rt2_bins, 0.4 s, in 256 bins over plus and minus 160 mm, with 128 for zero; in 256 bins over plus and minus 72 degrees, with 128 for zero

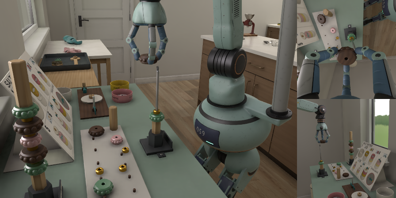R 381 67 304, 1 0 -100, -61 79 0, 51, tips 0 -33 146, 28 17 146, -30 17 146. Camera 765 679 460, -49 -79 -37, -85 53 1

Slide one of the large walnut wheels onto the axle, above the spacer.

0 109 135 127 128 128 122 189 128 128 128 128 128 128 128 128 128
